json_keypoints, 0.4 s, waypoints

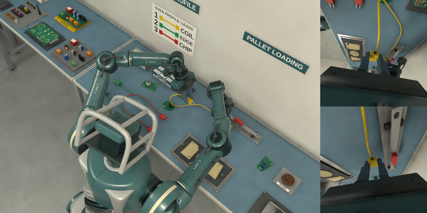R 589 -130 900, 1 -47 -88, 100 -4 3, 23. L 495 47 1016, -1 -43 -90, 100 -6 2, 23. Base. Camera -276 -469 2168, 45 40 -80, 69 -73 2
{"right": {"points": [587.5, -73.9, 1006.3, 567.0, -129.4, 899.6, 610.2, -131.1, 901.0]}, "left": {"points": [496.6, 98.7, 1124.3, 516.6, 45.9, 1016.3, 474.0, 48.4, 1015.6]}, "base": [0.0, 0.0, 0.000]}

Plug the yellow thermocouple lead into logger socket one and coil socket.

{"right": {"points": [582.1, -78.6, 1082.6, 577.6, -120.8, 969.9, 597.1, -125.8, 972.9]}, "left": {"points": [493.1, 104.9, 1159.4, 506.2, 62.7, 1047.3, 487.1, 68.0, 1044.9]}, "base": [-0.2, 0.0, 0.000]}
